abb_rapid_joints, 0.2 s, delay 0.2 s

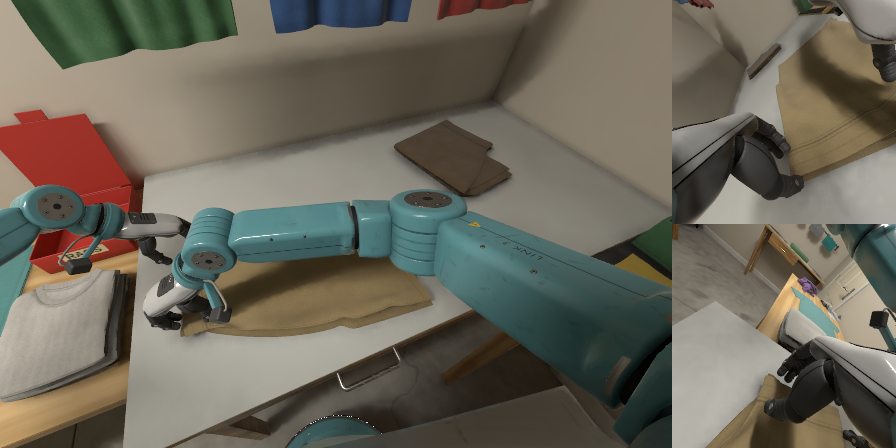R joints 72 -7 -88 77 68 -52 -5, 372 205 883, -1 0 -100, 4 100 0, 38, tips 15 20 125, 21 73 125, 4 74 125. L joints 67 52 -73 83 99 -53 -46, 530 248 879, 0 0 -100, -42 91 0, 38, tips 15 -21 124, 21 -74 125, 4 -74 125. Torso joints 319. Base. Head -12 50. Camera 140 -16 1370, 63 -13 -77, -21 -98 0
T_ROB_R: MoveAbsJ [72.0,-7.1,-88.5,77.3,68.2,-52.0,-4.6], vmax, fine, tool0;
T_ROB_R: g_MoveTo 38.1;
T_ROB_R: Set_thumb [14.8,20.3,124.6];
T_ROB_R: Set_index [20.8,73.2,125.1];
T_ROB_R: Set_middle [4.4,73.5,125.1];
T_ROB_L: MoveAbsJ [67.3,51.8,-72.7,82.9,99.1,-52.9,-46.1], vmax, fine, tool0;
T_ROB_L: g_MoveTo 38.1;
T_ROB_L: Set_thumb [14.9,-20.6,124.0];
T_ROB_L: Set_index [20.8,-73.6,125.1];
T_ROB_L: Set_middle [4.1,-73.6,124.9];
Set_torso [318.8];
Set_base [0.0,0.0,0.0];
Set_head [-11.9,50.0];

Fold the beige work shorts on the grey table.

T_ROB_R: MoveAbsJ [72.4,-8.0,-88.0,76.0,68.8,-52.3,-5.3], vmax, fine, tool0;
T_ROB_R: g_MoveTo 38.0;
T_ROB_R: Set_thumb [14.9,20.7,124.5];
T_ROB_R: Set_middle [4.4,73.1,125.1];
T_ROB_L: MoveAbsJ [67.1,51.9,-72.7,82.8,99.1,-52.7,-46.2], vmax, fine, tool0;
T_ROB_L: g_MoveTo 38.2;
T_ROB_L: Set_thumb [15.1,-20.4,124.0];
T_ROB_L: Set_index [20.8,-73.7,125.1];
T_ROB_L: Set_middle [4.2,-73.7,124.9];
Set_base [-0.1,0.0,0.0];
Set_head [-11.9,49.9];
